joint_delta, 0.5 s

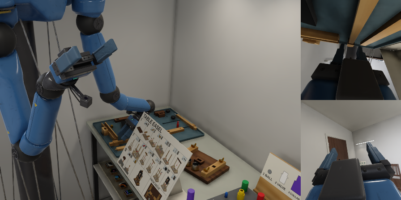R joints 8 10 144 0 -28 0, 528 -278 765, 80 -11 59, -14 -99 0, 94. L joints 78 10 58 -15 -112 -19, 75 447 54, -38 -62 -69, 85 -52 0, 40. Torso joints 831. Base. Camera 983 -799 943, -47 79 -40, 85 52 3

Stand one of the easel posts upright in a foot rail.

R501500500501500500500 L499536393506570519500 B500500500
